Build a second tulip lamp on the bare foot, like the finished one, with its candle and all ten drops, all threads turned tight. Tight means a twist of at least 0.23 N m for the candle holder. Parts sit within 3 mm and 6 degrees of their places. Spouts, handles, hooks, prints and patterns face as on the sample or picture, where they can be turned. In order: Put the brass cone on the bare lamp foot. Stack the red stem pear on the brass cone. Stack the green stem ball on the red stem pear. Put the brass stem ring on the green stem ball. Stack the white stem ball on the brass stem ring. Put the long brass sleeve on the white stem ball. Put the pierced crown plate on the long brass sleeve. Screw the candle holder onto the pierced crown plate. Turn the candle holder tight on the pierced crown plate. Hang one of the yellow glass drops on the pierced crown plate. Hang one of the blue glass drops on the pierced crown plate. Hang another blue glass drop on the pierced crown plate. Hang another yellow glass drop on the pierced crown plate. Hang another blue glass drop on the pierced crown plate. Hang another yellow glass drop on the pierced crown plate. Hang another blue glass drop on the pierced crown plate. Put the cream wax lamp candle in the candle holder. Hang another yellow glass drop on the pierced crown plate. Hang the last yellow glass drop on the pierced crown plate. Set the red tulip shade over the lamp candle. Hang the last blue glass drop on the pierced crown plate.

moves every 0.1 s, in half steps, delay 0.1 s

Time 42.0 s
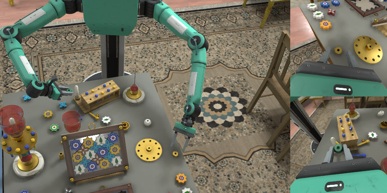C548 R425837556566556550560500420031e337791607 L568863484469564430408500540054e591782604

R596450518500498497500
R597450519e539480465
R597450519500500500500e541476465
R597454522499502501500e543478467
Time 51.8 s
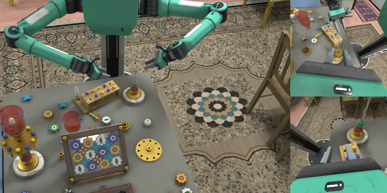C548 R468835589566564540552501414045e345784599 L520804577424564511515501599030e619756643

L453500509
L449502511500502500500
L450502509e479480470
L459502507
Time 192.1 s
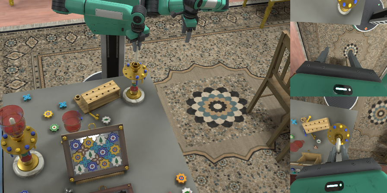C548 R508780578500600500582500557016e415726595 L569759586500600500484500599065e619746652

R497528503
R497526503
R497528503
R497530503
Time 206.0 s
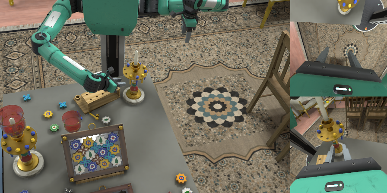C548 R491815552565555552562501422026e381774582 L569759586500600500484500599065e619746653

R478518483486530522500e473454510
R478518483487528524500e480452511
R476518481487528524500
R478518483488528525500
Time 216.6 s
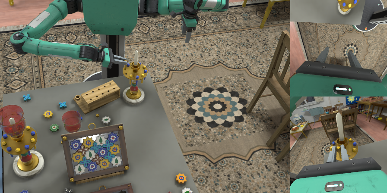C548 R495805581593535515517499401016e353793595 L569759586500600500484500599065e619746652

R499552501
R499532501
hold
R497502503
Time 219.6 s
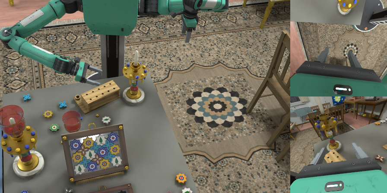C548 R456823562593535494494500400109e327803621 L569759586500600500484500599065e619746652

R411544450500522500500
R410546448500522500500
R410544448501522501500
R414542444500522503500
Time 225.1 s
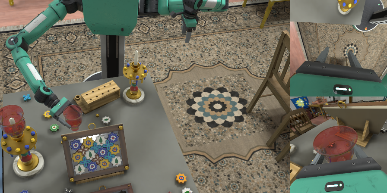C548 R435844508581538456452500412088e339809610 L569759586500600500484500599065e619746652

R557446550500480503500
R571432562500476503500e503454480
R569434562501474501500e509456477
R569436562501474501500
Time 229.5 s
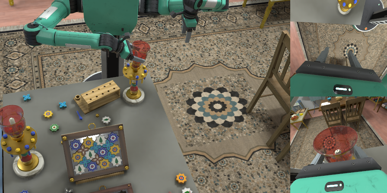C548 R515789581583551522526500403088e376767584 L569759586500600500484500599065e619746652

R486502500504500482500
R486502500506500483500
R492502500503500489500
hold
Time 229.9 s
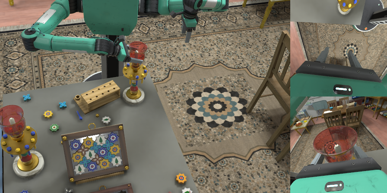C548 R513789580588540524526500403088e372777585 L569759586500600500484500599065e619746652

hold
R496504501500500497500
R492506500501500493522
hold
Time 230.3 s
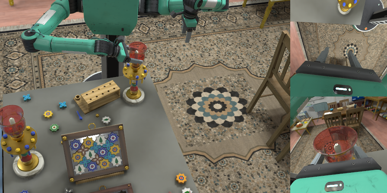C548 R512790580589538524526500403101e372779585 L569759586500600500484500599065e619746652

hold
hold
hold
hold
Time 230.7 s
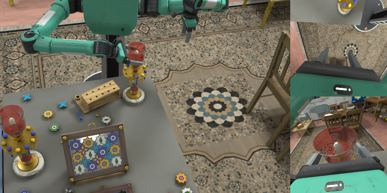C548 R512790580590538524526500403110e371780585 L569759586500600500484500599065e619746652

hold
hold
hold
R496500504
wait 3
R475498497
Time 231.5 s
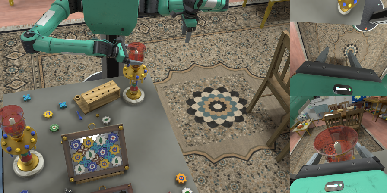C548 R512790580590538524526500403110e371780585 L569759586500600500484500599065e619746652

R451496490
R428492484
R418492479500502500495e442500526
R423506469499508507500e445486526
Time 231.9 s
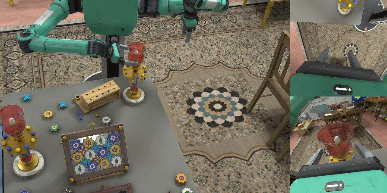C548 R501789577590537524526500403106e360781590 L569759586500600500484500599065e619746652

R437520461497512514495
R457536456496518521500
R472546452496524524495
R479552450497526525500
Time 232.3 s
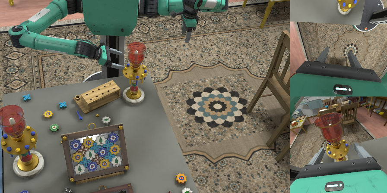C548 R489794568587548513515500401095e353775593 L569759586500600500484500599065e619746652

R479552450498526527495
R478552452500526528500
R476552453500524528495
R476552453503526528500
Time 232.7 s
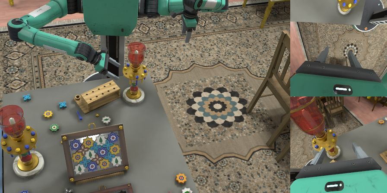C548 R485805557576565497496500400085e356764593 L569759586500600500484500599065e619746652

R475550454503526528495e535448490
R472550457504526527500e534452492
R469550460505526526495
R468552464507526527500
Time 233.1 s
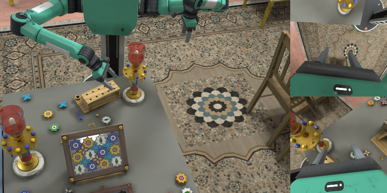C548 R479816547560579486477501403075e363755592 L569759586500600500484500599065e619746652

R466550466508524528495
R464550471510524527500
R459550473511526526495
R458548477511526523500
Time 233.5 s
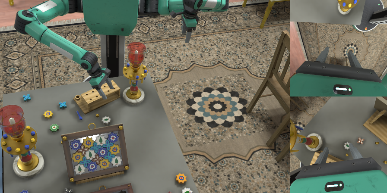C548 R472827539540590483459501409065e370752589 L569759586500600500484500599065e619746652

R455548480512526524495
R453548484514524523500
R452548485514524523495
R449548488517524523500
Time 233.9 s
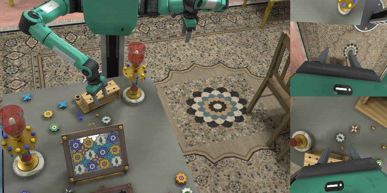C548 R462837535521597486442501418055e376752587 L569759586500600500484500599065e619746652

R448548492518526521495e528510489
R446548494518526521500e528512489
R448546495518524519495e523520489
R448546495520524517500e520528489
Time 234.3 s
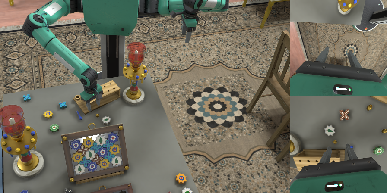C548 R451847532503600497428500431045e381756585 L569759586500600500484500599065e619746653

R446546497520526517495
R449546497522526517500
R449544497522524514495
R456538498520520512500
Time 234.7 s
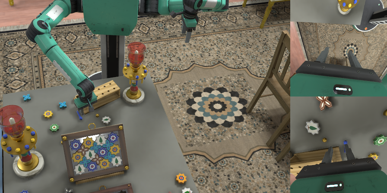C548 R439858531491598516415501448035e384764583 L569759586500600500484500599065e619746653

R467528498514514509500
R482516501508508506500
hold
R497502503
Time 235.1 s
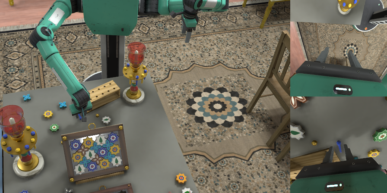C548 R435861531488596524411500454035e386768582 L569759586500600500484500599065e619746653

hold
hold
R497514500500500500496
R497528500
R499532501
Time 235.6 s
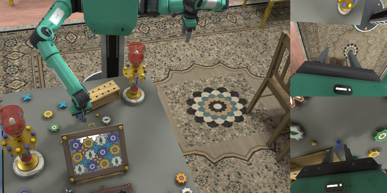C548 R435863531488596524411500454031e387770581 L569759586500600500484500599065e619746653

R499526501497500500500
R497522503e496524499
R497520503e496526499
Re497516500
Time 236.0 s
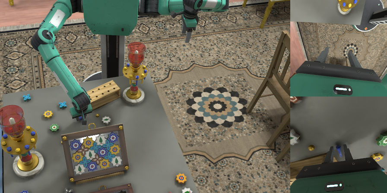C548 R435869531488596523411500454031e386775581 L569759586500600500484500599065e619746653

R499504501
hold
R499500501500500500469
hold
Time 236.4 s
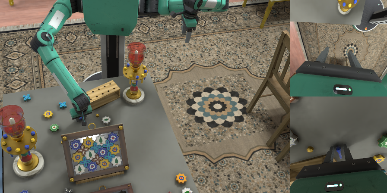C548 R435869531488596523411500454027e386776581 L569759586500600500484500599065e619746653

hold
hold
R499498501
R499488501
R500476503
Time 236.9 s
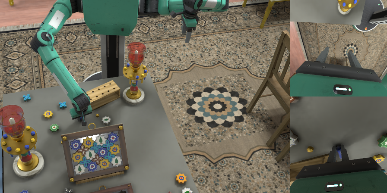C548 R435869531488596524411500454016e386775581 L569759586500600500484500599065e619746652

R504460501497494497500
R508450500494490497500
R506464500496492499500
hold
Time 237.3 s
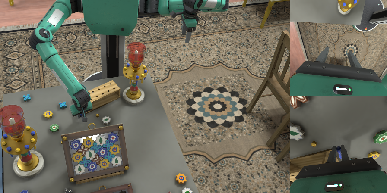C548 R436860530488597520413500450016e384769582 L569759586500600500484500599065e619746653

hold
hold
R516480499492486494500
R531458495485474490500
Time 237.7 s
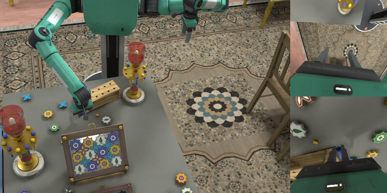C548 R436860530488597520414500449016e384768582 L569759586500600500484500599065e619746652

R537446495482468487500
R537448498483468486500e490464507
R537450498485468484500e493464507
R538450496486468483500e490474507
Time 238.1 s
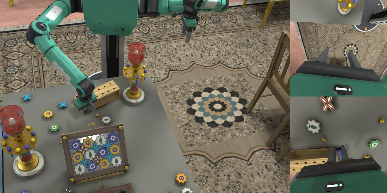C548 R445848529495600505429500430016e381760584 L569759586500600500484500599065e619746653

R538448496486468483500e486480508
R537450500487468481500e484484507
R540450503487468479500
R538452507487468479500
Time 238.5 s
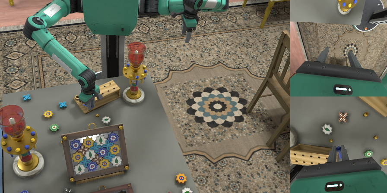C548 R455836528510599494450500413016e377756586 L569759586500600500484500599065e619746653

R538454513489470477500
R539456517492470477500
R538458522492470474500
R537460526492472474500
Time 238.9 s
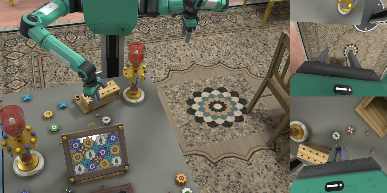C548 R463827531526596492469500405016e371757588 L569759586500600500484500599065e619746653

R535460530493472473500
R536462534495472472500
R536464537496474470500
R536466543499474470500
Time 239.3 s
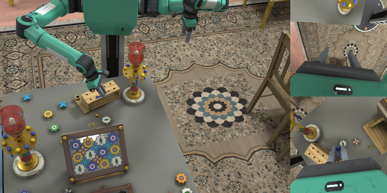C548 R472818538548587496491500400016e365761589 L569759586500600500484500599065e619746653

R535466547499474470500
R533468548500474469500
R532468550503474469500
R533468551503474469500
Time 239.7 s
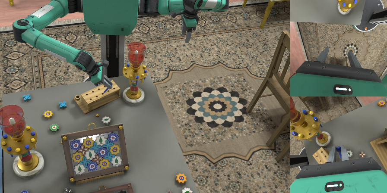C548 R479811546564576505508500400016e361770590 L569759586500600500484500599065e619746653

R532468550506476469500
R531468551507476470500e501540499
R529466553507474470500
R529466553507474470500
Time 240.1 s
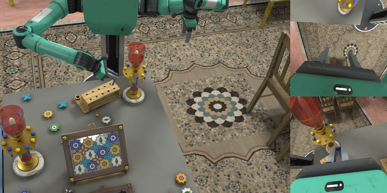C548 R486804557577560521527500404016e361779589 L569759586500600500484500599065e619746652

R529466553510474470500
R528468551513476473500
R524472544512480477500
R517480534509484480500
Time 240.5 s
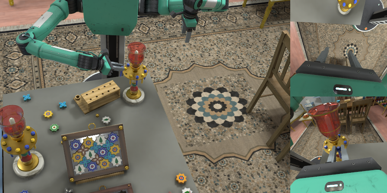C548 R493796568582539541545500411016e365789588 L569759586500600500484500599065e619746652

R508488520506490489500
R500496508
R499500504
hold
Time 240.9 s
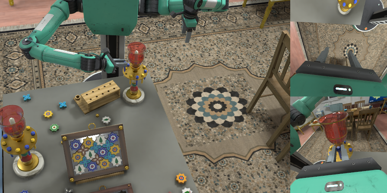C548 R495794571582534546549500413016e367792588 L569759586500600500484500599065e619746652

hold
hold
R501508504
R507514507499500499500
R510518510
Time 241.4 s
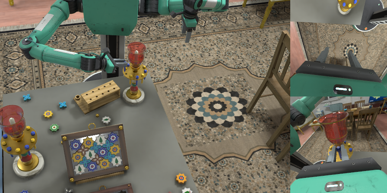C548 R495795571582534546549500413016e367793588 L569759586500600500484500599065e619746652

R507520510497500500500
R503526509
R499534504
R499548501
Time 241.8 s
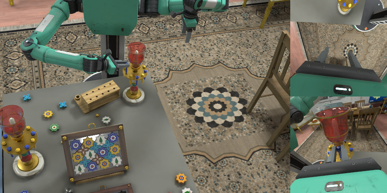C548 R497800573582535545549499413016e368796588 L569759586500600500484500599065e619746652

R497556500e503520503
R499556501
R499548501
R497530503
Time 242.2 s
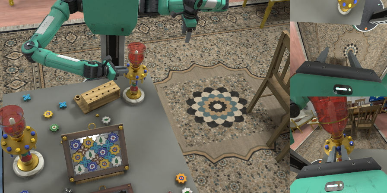C548 R497811573582534546549499413016e368801589 L569759586500600500484500599065e619746652

hold
hold
R499500501
R499502501
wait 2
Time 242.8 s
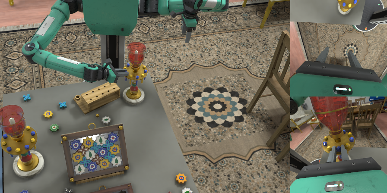C548 R497814572582535545549499413016e368802589 L569759586500600500484500599065e619746652

hold
R497502503
R499504504500500500510
hold
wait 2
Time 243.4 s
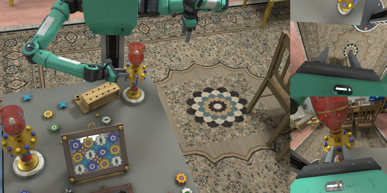C548 R497814573582534546549499413026e368802590 L569759586500600500484500599065e619746652

hold
R492500497
R482496493
R472490488
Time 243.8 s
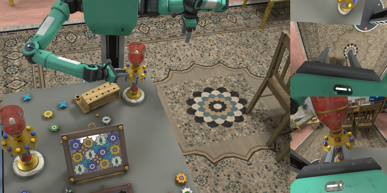C548 R495813571582535546549499413026e367802590 L569759586500600500484500599065e619746652

R465486484
R459484481
R459484481
R475490488
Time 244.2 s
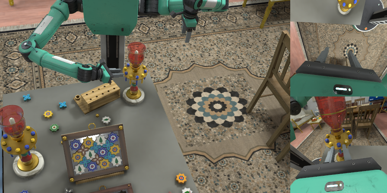C548 R487810567582535545549499413026e363800591 L569759586500600500484500599065e619746652

hold
R499502501
hold
hold
hold
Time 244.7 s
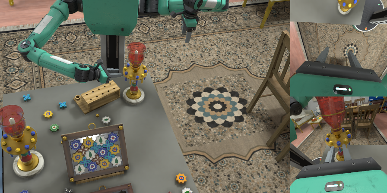C548 R487810567582535546549499413026e362800592 L569759586500600500484500599065e619746652

R480494494500500500540
R462486481500500500540
R444478471500500500531
R437474470e474476508
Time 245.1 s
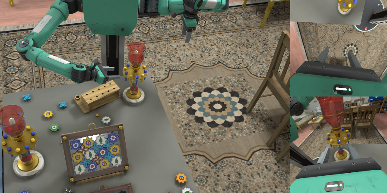C548 R480807563582535546549499413066e359799593 L569759586500600500484500599065e619746652

R441476471
R454482478
R475492488
R492498497
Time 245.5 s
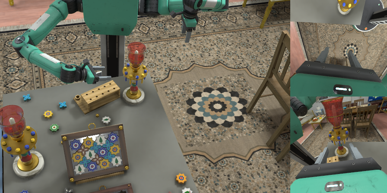C548 R470803558582535546549499413070e355796594 L569759586500600500484500599065e619746653

hold
hold
hold
hold
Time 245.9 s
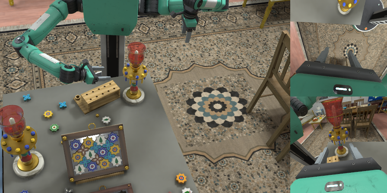C548 R470803558582535546549499413070e355796594 L569759586500600500484500599065e619746653

hold
hold
hold
hold
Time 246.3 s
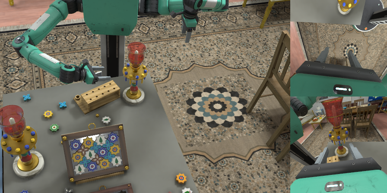C548 R470803558582535546549499413070e355796594 L569759586500600500484500599065e619746653

done
